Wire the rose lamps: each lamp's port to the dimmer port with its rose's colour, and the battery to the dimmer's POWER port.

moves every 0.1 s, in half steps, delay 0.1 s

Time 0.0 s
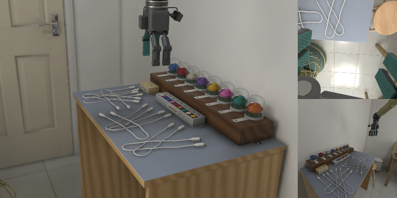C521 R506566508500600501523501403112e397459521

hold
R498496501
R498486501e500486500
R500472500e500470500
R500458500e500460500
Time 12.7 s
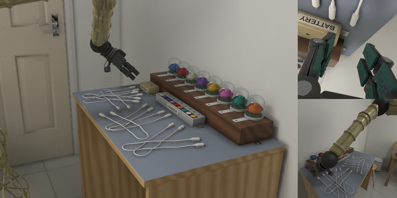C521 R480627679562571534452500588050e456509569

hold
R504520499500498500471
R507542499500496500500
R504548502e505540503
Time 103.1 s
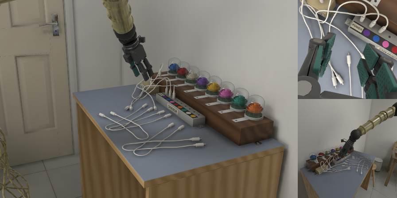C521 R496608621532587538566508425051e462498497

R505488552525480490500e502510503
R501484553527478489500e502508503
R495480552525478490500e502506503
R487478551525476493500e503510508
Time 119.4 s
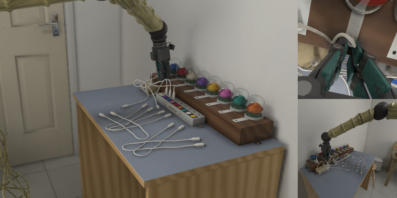C521 R520624658516599507543500410011e461514559

hold
hold
R499496498
R495484497
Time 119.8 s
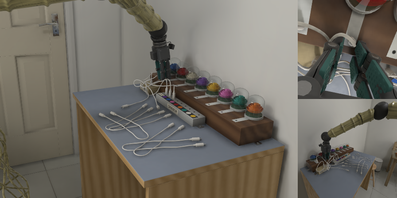C521 R520623659516599507543500410022e461513559

R488470494
R477456490e500462477
R461444482498498504500e499450463
R439434474496494508500e496436460
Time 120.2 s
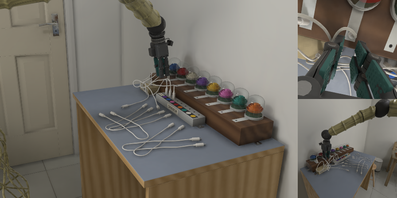C521 R517617657516598508543500410022e461508556

R419444472491490515540e497450464
R406468474487486523540
R410496482484484528540
R426514490484484528540
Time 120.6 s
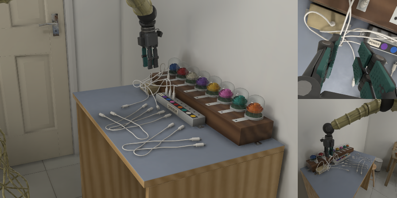C521 R501606652506600503549500413045e460497548

R442522494486486524540e505532513
R460516498490490516536
R479508499495496509500
R492504499
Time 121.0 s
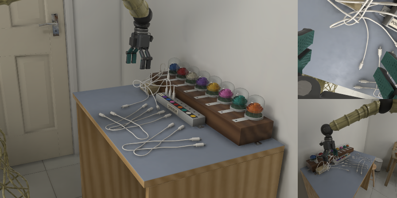C521 R488609650490599493558500418112e461501551

hold
hold
R509504485498490501460
R520508464495478504460
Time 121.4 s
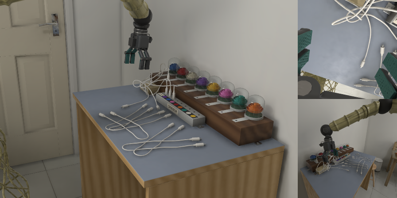C521 R487609650488599492558501418112e461502551

R539516436493460508460e513522467
R552522417492446509460e516530459
R557524404489438509475e515526460
R558524406486434508500e510520467
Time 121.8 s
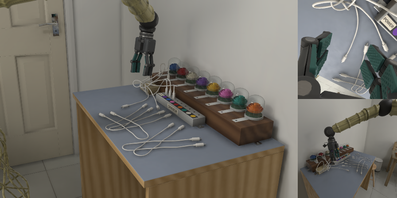C521 R493612640487598486575501434064e463506545

R559526410484432505500e506514475
R557530414484432502500e505510481
R545538431486440501500e503510485
R533542451487448500500e503516495
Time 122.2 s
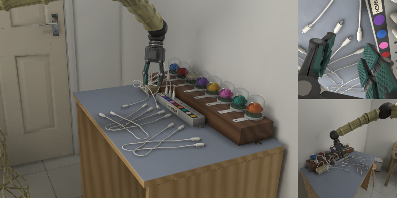C521 R508619617494595470599501484051e465509538

R519538475492462499500
R508526494494478499500
R501512502496490498500
hold
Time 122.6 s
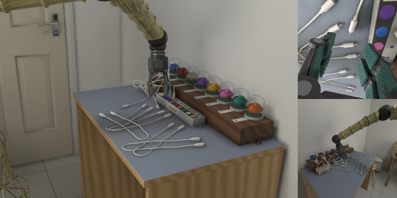C521 R513627611504593463599501513051e466513538

hold
hold
R500500500500500500471
hold
